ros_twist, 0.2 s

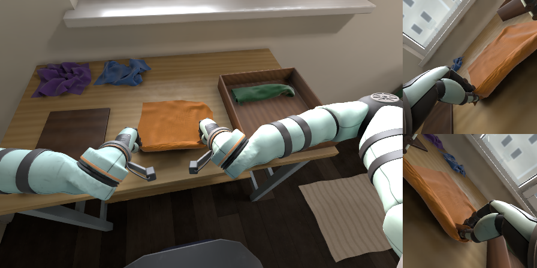R 465 -95 43, 21 2 -98, 97 8 21, 0, tips 14 31 105, 19 41 105, 3 41 107. L 466 96 43, 22 -2 -98, -97 9 -22, 0, tips 13 -35 105, 20 -42 106, 4 -38 105. Base. Camera 200 -16 491, 53 -14 -84, -18 -98 5

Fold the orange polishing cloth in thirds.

right_twist: {linear: {x: -0.080, y: 0.002, z: -0.040}, angular: {x: -0.02, y: 0.07, z: 0.00}}
right_gripper: {position: 0.000}
right_thumb: {thumb_x: 0.000, thumb_y: 0.000, thumb_z: 0.000}
right_index: {index_x: 0.000, index_y: 0.000, index_z: 0.000}
right_middle: {middle_x: 0.000, middle_y: 0.000, middle_z: 0.000}
left_twist: {linear: {x: -0.077, y: 0.001, z: -0.040}, angular: {x: 0.00, y: 0.07, z: 0.00}}
left_gripper: {position: 0.000}
left_thumb: {thumb_x: 0.000, thumb_y: 0.000, thumb_z: 0.000}
left_index: {index_x: 0.000, index_y: 0.000, index_z: 0.000}
left_middle: {middle_x: 0.000, middle_y: 0.000, middle_z: 0.000}
cmd_vel: {linear: {x: 0.000, y: 0.000}, angular: {z: 0.00}}
